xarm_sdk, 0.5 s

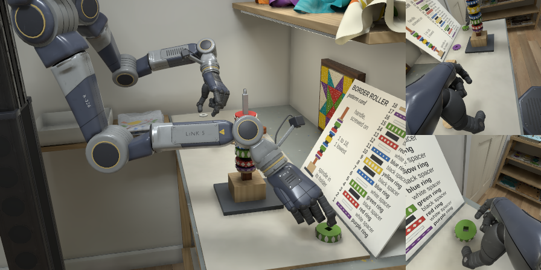R 612 -382 57, 45 12 -88, 26 -97 0, 40, tips 15 9 116, 15 84 117, 6 43 74, -10 40 66, -21 39 59. L 449 169 134, -34 -21 -92, -45 89 -4, 40, tips 15 -9 116, 15 -84 116, 7 -43 74, -10 -40 66, -21 -39 59. Base. Camera 290 -1111 544, 10 93 -35, 99 -13 -5
right.set_servo_cartesian([612.3, -381.5, 57.3, 179.8, -27.8, 15.2])
right.set_gripper_position(353)
right.move_thumb(15.0, 8.8, 115.5)
right.move_index(15.1, 83.9, 116.7)
right.move_middle(6.2, 43.4, 74.3)
right.move_ring(-9.5, 40.3, 65.8)
right.move_little(-21.2, 39.3, 59.4)
left.set_servo_cartesian([449.2, 168.7, 134.2, -177.5, -23.6, -154.2])
left.set_gripper_position(350)
left.move_thumb(15.3, -9.1, 115.8)
left.move_index(15.1, -84.1, 116.4)
left.move_middle(6.5, -43.2, 73.8)
left.move_ring(-10.0, -40.3, 66.1)
left.move_little(-21.0, -39.4, 59.2)
base.move(0.0, 0.0, 0.0)

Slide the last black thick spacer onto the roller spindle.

right.set_servo_cartesian([612.3, -381.4, 57.4, 179.8, -27.8, 15.2])
right.set_gripper_position(357)
right.move_thumb(14.9, 8.9, 115.5)
right.move_middle(6.3, 43.4, 74.4)
right.move_ring(-9.6, 40.5, 65.5)
right.move_little(-21.2, 39.8, 58.7)
left.set_servo_cartesian([422.6, 288.4, 94.0, -179.3, -25.9, -164.1])
left.set_gripper_position(351)
left.move_thumb(15.1, -9.6, 115.9)
left.move_index(15.1, -84.0, 116.4)
left.move_little(-21.5, -39.4, 58.6)
